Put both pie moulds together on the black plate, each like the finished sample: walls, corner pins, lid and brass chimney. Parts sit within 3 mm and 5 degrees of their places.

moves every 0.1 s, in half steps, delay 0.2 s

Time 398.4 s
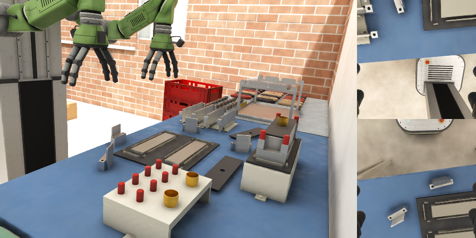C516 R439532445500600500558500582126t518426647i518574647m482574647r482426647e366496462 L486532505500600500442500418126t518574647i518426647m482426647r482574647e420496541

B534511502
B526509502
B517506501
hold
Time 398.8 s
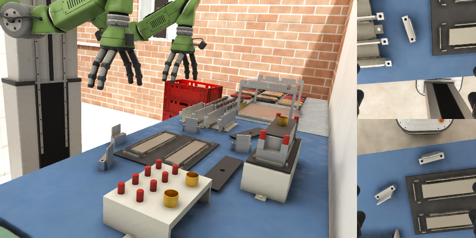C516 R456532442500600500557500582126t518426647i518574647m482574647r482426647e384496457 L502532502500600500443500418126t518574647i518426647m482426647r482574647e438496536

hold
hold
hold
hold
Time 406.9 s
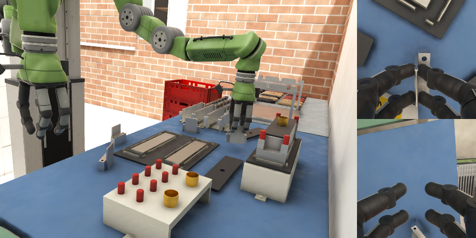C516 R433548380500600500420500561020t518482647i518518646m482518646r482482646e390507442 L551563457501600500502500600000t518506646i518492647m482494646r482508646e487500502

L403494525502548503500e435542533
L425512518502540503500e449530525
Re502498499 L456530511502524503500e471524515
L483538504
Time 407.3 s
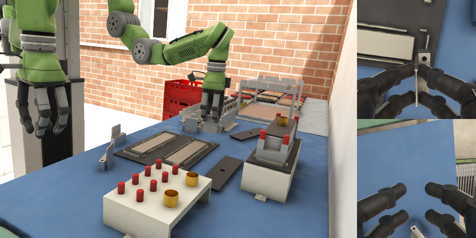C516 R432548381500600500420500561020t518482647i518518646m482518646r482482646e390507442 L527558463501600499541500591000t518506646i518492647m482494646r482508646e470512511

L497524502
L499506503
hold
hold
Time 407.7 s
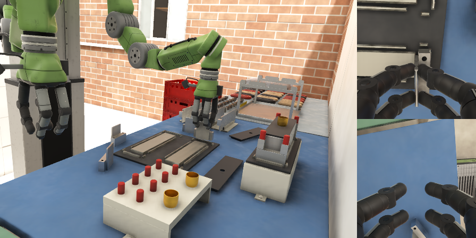C516 R433548380500600500420500561020t518482647i518518646m482518646r482482646e390507442 L524564464500600500547499588000t518506646i518492647m482494646r482508646e466516513

L497498502500502500500
L496498501499506498500
L496498501499508498500
L497498502500506500500
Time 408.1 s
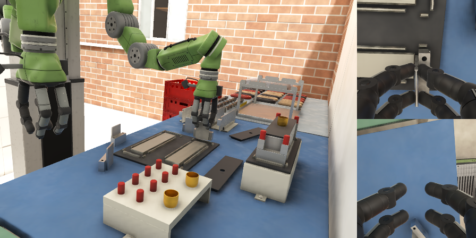C516 R433548380500600500420500561020t518482647i518518646m482518646r482482646e390507442 L523564464500600501548500588000t518506646i518492647m482494646r482508646e465516513

hold
L498502501
L498506501
L498506501
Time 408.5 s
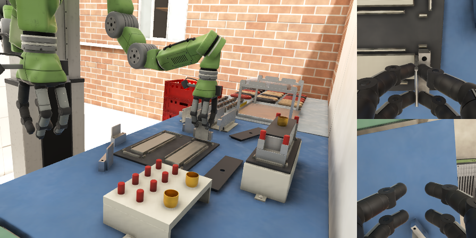C516 R433548380500600500420500561020t518482647i518518646m482518646r482482646e390507442 L523564464500600500551500586000t518506646i518492647m482494646r482508646e465516514

L498506501497500499500
L499508503
L499510503
L499508503
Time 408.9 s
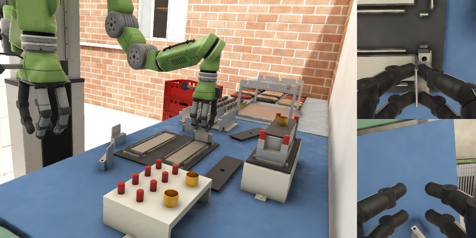C516 R433548380500600500420500561020t518482647i518518646m482518646r482482646e390507442 L523566464501600499552500586000t518506646i518492647m482494646r482508646e465517514

L499506503
L499506503
L498506501
hold
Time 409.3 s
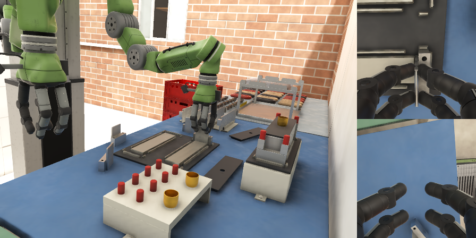C516 R433548380500600500420500561020t518482647i518518646m482518646r482482646e390507442 L523569464501600499551500586000t518506646i518492647m482494646r482508646e464517514

hold
Lm500521489
hold
Lt500489495i500518491m500516493r500484492
Lt500496499i500507498m500506498r500494498
L498502504t500501500i500499500m500499500r500501500
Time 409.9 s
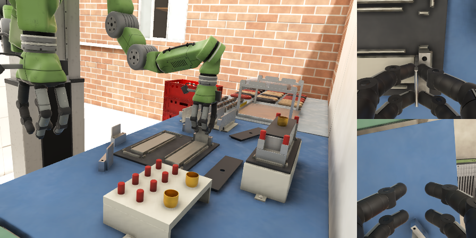C516 R433548380500600500420500561020t518482647i518518646m482518646r482482646e390507442 L523569464501600499551500586000t518507646i518492647m482493646r482508646e465517514

Lt500501500i500499500r500501500
Lt500502499i500498499m500499499r500502499
Lt500502499i500498499m500498499
L497496502t500506500i500494500m500494500r500506500
L497472502t500509500i500491500m500490500r500509500
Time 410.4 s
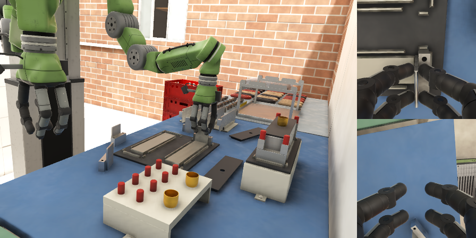C516 R433548380500600500420500561020t518482647i518518646m482518646r482482646e390507442 L523569464501600499551500586003t518509646i518490647m482491647r482510646e465517514

L496446505i500493500r500507501
L491430526502500499500t500504500m500495500
L486426546
L485436552
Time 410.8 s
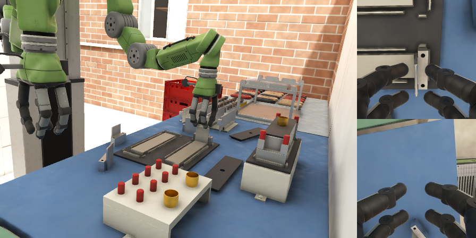C516 R433548380500600500420500561020t518482647i518518646m482518646r482482646e390507442 L523563465501600499552500586018t518517646i518483647m482483646r482517646e464516514

L487454548
L493476529502500503500e497478509
Le503484501
hold
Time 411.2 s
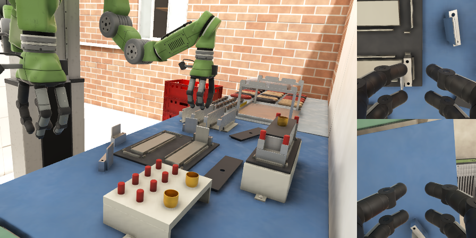C516 R433548381500600500420500561020t518482647i518518646m482518646r482482646e390507442 L520549475502600499552500586021t518518646i518481646m482482646r482518647e461513519

L498500501
hold
B499500501
B494500510
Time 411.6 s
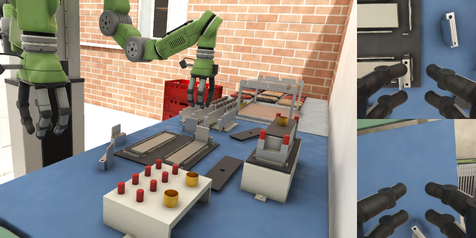C516 R433548380500600500420500561020t518482647i518518646m482518646r482482646e390507442 L520549475500600500552500586021t518518646i518481646m482482646r482518647e461511519

B485500525
R496496505 B479500534
L494496509499500498500 B481500529
B490500514
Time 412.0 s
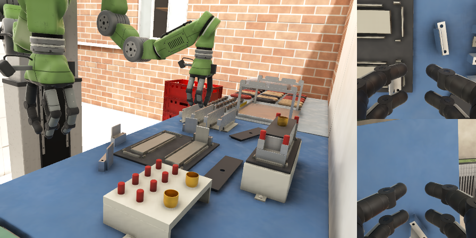C516 R436549384500600500418500557020t518482647i518518646m482518646r482482646e390507444 L518549483500600501547499588021t518518646i518481647m482482646r482518647e458510524

hold
hold
hold
hold
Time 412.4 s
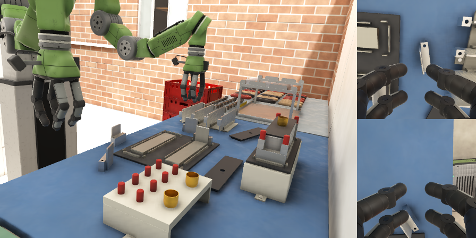C516 R436547390501600499415501553021t518482647i518518646m482518646r482482646e390507446 L514548493501600500544500590021t518518646i518481647m482482646r482518647e453511530

hold
hold
hold
L498498501
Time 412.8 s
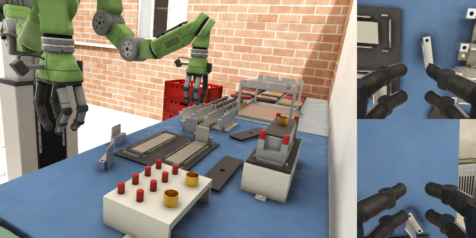C516 R438548389500600500415500553021t518482647i518518646m482518646r482482646e390507446 L516549491500600501544499590021t518518646i518481647m482482646r482518647e453511530

hold
L502506499500498500500
L500528509500490500500
L500550516500480500500e490518510
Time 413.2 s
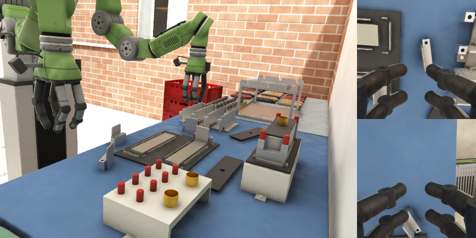C516 R437548389500600499415501553021t518482647i518518646m482518646r482482646e390507446 L515549491501600500544499590021t518518646i518481647m482482646r482518647e453511530

L499558519498478501500e491516512
L499554519498480501500
L500532512500486500500
hold
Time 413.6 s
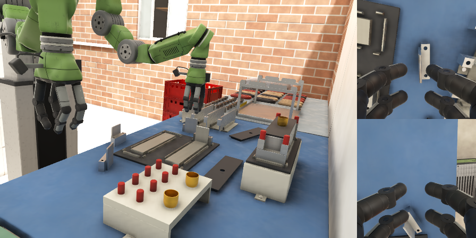C516 R437548389500600500415500553021t518482647i518518646m482518646r482482646e389507446 L516558494500600500533500594021t518518646i518481647m482482646r482518647e452514532

L500500500
hold
hold
hold
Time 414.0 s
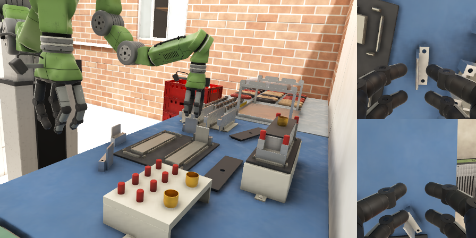C516 R437548389500600500415500553021t518482647i518518646m482518646r482482646e390507446 L516563495499600500527500596021t518518646i518481646m482482646r482518647e451515533

L493516504499500498500t500496500i500505500m500504500r500495500
L491532505
L493534504499500498500t500496500i500505500m500504500r500495500
L499526503t500496500i500505500m500504500r500495500
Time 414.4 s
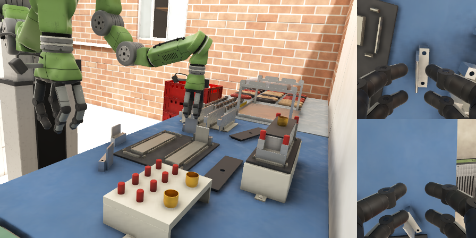C516 R437548389500600500415500553021t518482647i518518646m482518646r482482646e390507446 L516565495500600500527500596017t518516646i518483647m482483646r482516647e450516533

L499514503t500496500i500505500m500504500r500495500
L498504501t500496500i500505500m500504500r500495500
Lt500496500i500505500m500504500r500495500
Lt500496500i500505500m500504500r500495500
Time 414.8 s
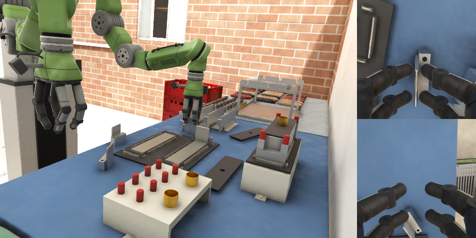C516 R437548389500600500415500553021t518482647i518518646m482518646r482482646e390507446 L515570495501600500527500596006t518511646i518489647m482488646r482511647e449518534

Lt500496501i500501500m500504501r500495500
Lt500498499i500505498m500503499r500495498
Lt500493496i500514493m500512494r500487493
Lt500487492i500522488m500520488r500480488
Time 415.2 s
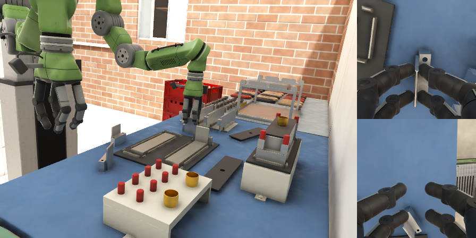C516 R437548389500600500415500553021t518482647i518518646m482518646r482482646e390507446 L515570495501600500527500596001t518508647i518491648m482490648r482507648e449518534

Lt500485492i500523487m500522487r500478487
Lm500521488
L495486498500502500500i500522488m500521489r500479488
L489464493500504500500
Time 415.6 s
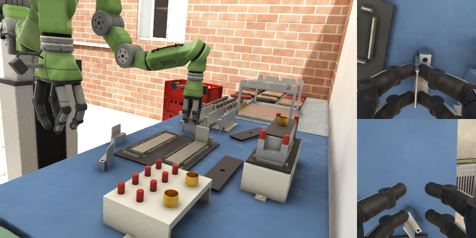C516 R437548389500600500415500553021t518482647i518518646m482518646r482482646e390507446 L515570495501600500527500596000t518507646i518493646m482492646r482506646e449518534

L472448475500510500500
L444444449500520500500
L427460436500526500500
L426484434501526502500
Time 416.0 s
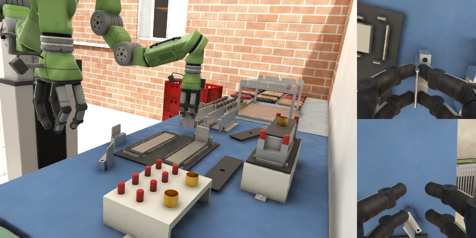C516 R437548389500600500415500553021t518482647i518518646m482518646r482482646e390507446 L513564493501600500531500595000t518507646i518493646m482492646r482506646e448516533

L445508451501520502500
L472532475
L492534493498504501500
L498518501
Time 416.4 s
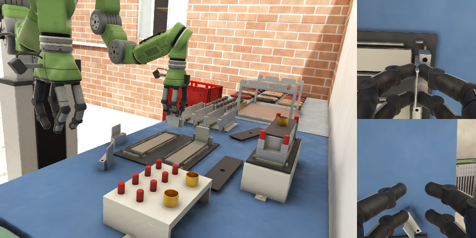C516 R437548389500600500415500553021t518482647i518518646m482518646r482482646e390507446 L498561479501600501548499588000t518507646i518493646m482492646r482506646e443515531

hold
hold
R497498502 L497496502
L497498502500498500500
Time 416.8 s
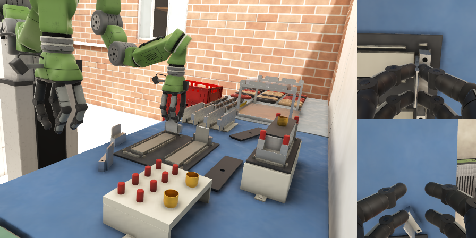C516 R437548389500600500415500553021t518482647i518518646m482518646r482482646e390507446 L497565479501600500549500587000t518507646i518493646m482492646r482506646e442517531

L495498503500494500500
L495498503500494500500
L498498504500496500500
L499500503
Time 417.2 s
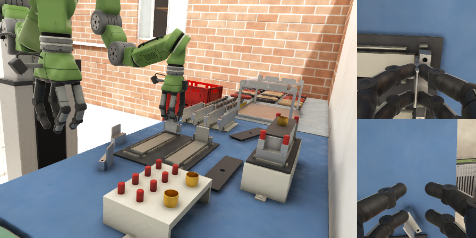C516 R437548389500600500415500553021t518482647i518518646m482518646r482482646e390507446 L497564479501600500546500589000t518507646i518493646m482492646r482506646e442517532

L499504503
L498506501
L498508501
L498510501
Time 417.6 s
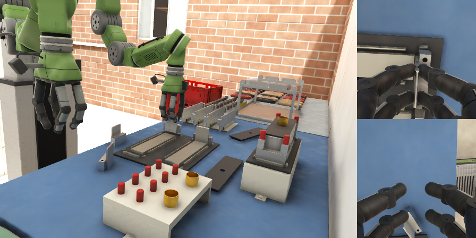C516 R437548389500600500415500553021t518482647i518518646m482518646r482482646e390507446 L497565479500600500545500589000t518507646i518493646m482492646r482506646e442517532

L499510503
L499508503
L499506503
L499506503
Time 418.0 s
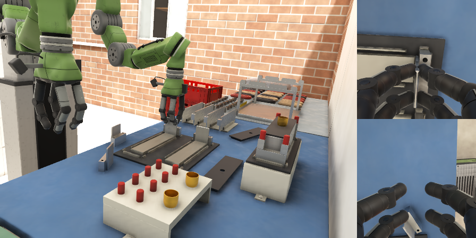C516 R437548389500600500415500553021t518482647i518518646m482518646r482482646e390507446 L497567479500600500545500589000t518507646i518493646m482492646r482506646e442517532

L499506503
L499506503
hold
hold
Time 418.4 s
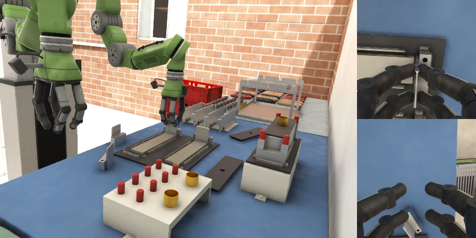C516 R437548389500600500415500553021t518482647i518518646m482518646r482482646e390507446 L497569479501600500545500589000t518507646i518493646m482492646r482506646e442518532

hold
R522500518500498500500 Lt500493497i500511495m500511495r500489495
R545502539500496500500 L498502504t500501500i500501500m500501500r500499500
R563504563500494500500 Li500499500m500499500r500501500
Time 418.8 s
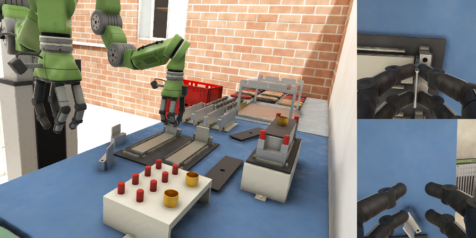C516 R437548389500600500415500553021t518482647i518518646m482518646r482482646e390507446 L497569479501600500545500589000t518507646i518493646m482492646r482506646e442518532

R572506583500492500500 Lt500501500i500499500m500499500r500501500
R566506600500492500500 Lt500502500i500498500m500498500r500502500
R552508613502492499500 L499496503t500503500i500498500m500498500r500502500
R533508619502490499500 L498474501t500509500i500491500m500491500r500510500
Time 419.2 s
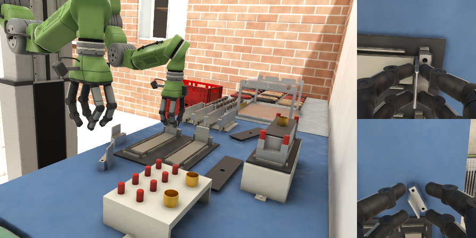C516 R450549401500600499413500550021t518482647i518518646m482518646r482482646e392506449 L497569479501600500545500589002t518509646i518491647m482490646r482508646e442518532

R515508625502490499500 L499452503500502500500t500507500m500492500e506490494
R498510626502490499500 L512444514500512500500t500505500m500495500e514490492
R487514622502490499500 L531448526500524500500
R477522614502492499500 L558460545500544500500
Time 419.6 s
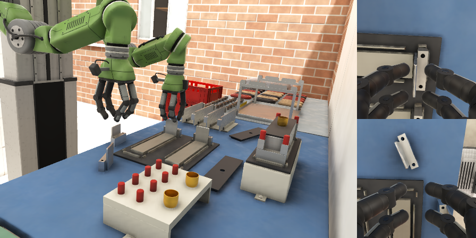C516 R458552430500600499410500543021t518482647i518518646m482518646r482482646e389506456 L497563480501600500547500588018t518517646i518483647m482482646r482516646e442517532

R473532598504494500500 L580470560501562502500
R480540562503496501500 L592478570501570502500
R491542528 L597484574502574499500
R496528509 L597488574501574497500
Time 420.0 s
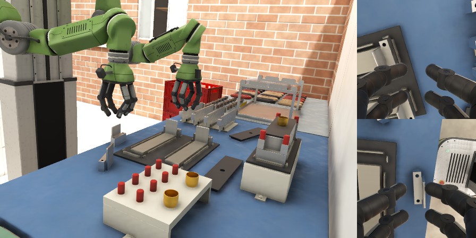C516 R454556451500600499407501538021t518482647i518518646m482518646r482482646e379508461 L509555488500600500571500570020t518518646i518481647m482482646r482518647e449515531

L595488575501574497500
R497500499502500499500 L594486576501574497500
L594486576501574497500
L591486571501572497500
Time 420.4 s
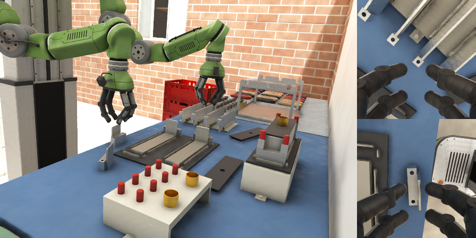C516 R454562455500600499407500537021t518482647i518518646m482518646r482482646e377510461 L531552504499600500598501521021t518518646i518481647m482482646r482518647e463513532

L583486566501566497500
L564490549501550497500
L542492534501534497500
L518494515501516497500
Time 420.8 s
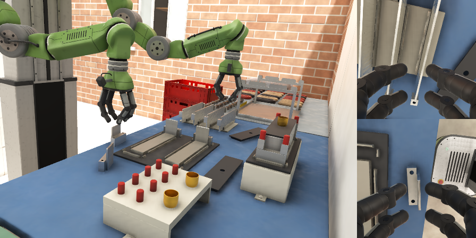C516 R454562455500600500407500537021t518482647i518518646m482518646r482482646e377510461 L553550522499600500593501464021t518518646i518481647m482482646r482518647e479508536

L502496503
hold
hold
hold
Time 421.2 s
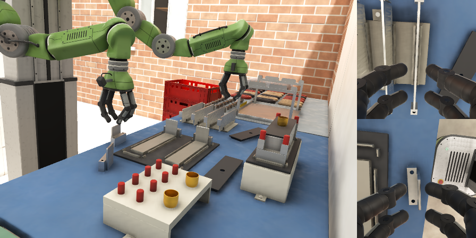C516 R454562455500600500407500537021t518482647i518518646m482518646r482482646e377510461 L557549525499600500589500454021t518518646i518481647m482482646r482518647e484505537

hold
L499500498
R497500499 L498500497
hold
hold
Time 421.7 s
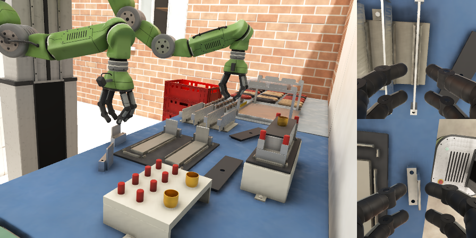C516 R454562455500600500407500537021t518482647i518518646m482518646r482482646e377510461 L557549525500600500589500454021t518518646i518481647m482482646r482518647e483506537

hold
R495518503t500505500i500495500m500495500r500505500
R493534504500498500500
R495534503t500505500i500495500m500495500r500505500
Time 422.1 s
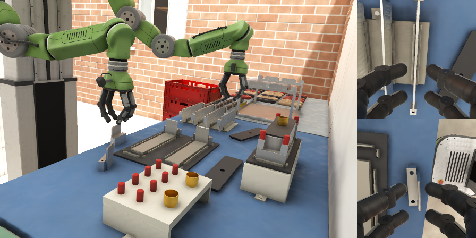C516 R454563455500600500407500537020t518482647i518518646m482518646r482482646e377510461 L557549524500600500589500454021t518518646i518481647m482482646r482518647e483506537

R496528500t500505500i500495500m500495500r500505500
R496516500t500505500i500495500m500495500r500505500
R497504499t500505500i500495500m500495500r500505500
Rt500505500i500495500m500495500r500505500
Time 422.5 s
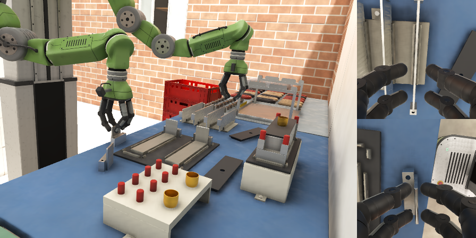C516 R453569455500600500407500536009t518488647i518512647m482512647r482488647e376512461 L557549524500600500589500454021t518518646i518481647m482482646r482518647e483506537

Rt500501500i500495500m500495500r500505500
Rt500504497i500494497m500494497r500506497
Rt500510495i500486493m500486493r500514493
Rt500516492i500479488m500479488r500522488
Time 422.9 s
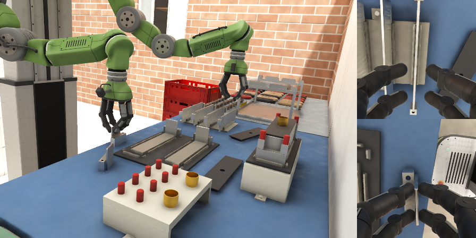C516 R453570455500600500407500536001t518492647i518509647m482509647r482491647e376513461 L557549524500600500589500454021t518518646i518481647m482482646r482518647e483506537

Rt500516492i500479488m500478488r500522488
R498496501499502498500i500479488
R501480497499506498500
R505464493500516500500
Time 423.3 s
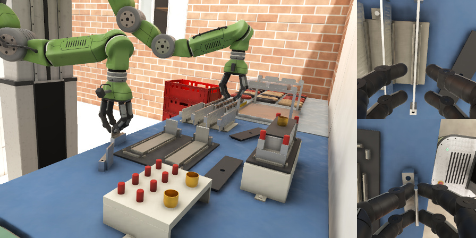C516 R453570455500600500407500536000t518493646i518507646m482507646r482493646e376513461 L557549524500600500589500454021t518518646i518481647m482482646r482518647e483506537

R514460480500544500500
R524462470500570500500
R532468463500584500500
R536476461500590500500
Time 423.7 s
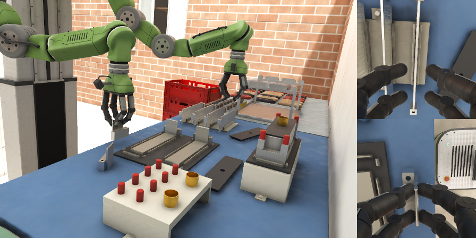C516 R456563452500600499418501558000t518493646i518507646m482507646r482493646e378510461 L557549524500600500589500454021t518518646i518481647m482482646r482518647e483506537

R535482460500592500500
R535484460500592500500e546486488
R535490460499592498500
R533496461499590498500
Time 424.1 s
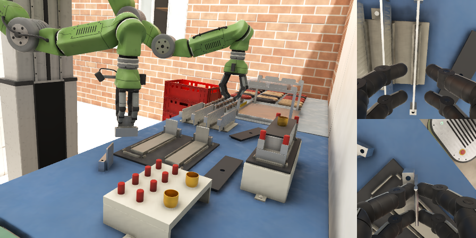C516 R464559444499600500473500596000t518493646i518507646m482507646r482493646e387505459 L557549524500600500589500454021t518518646i518481647m482482646r482518647e483506537

R530504464500582500500
R525512472500568500500
R513526483497540499500
R503534494497516499500
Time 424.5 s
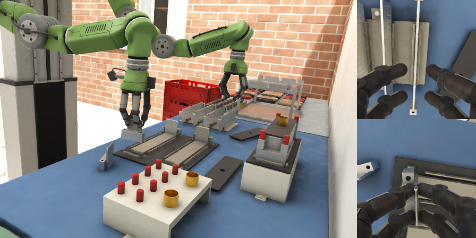C516 R470559436499600500531500595000t518493646i518507646m482507646r482493646e396502456 L557549524500600500589500454021t518518646i518481647m482482646r482518647e483506537

R497524499499504498500
hold
hold
hold
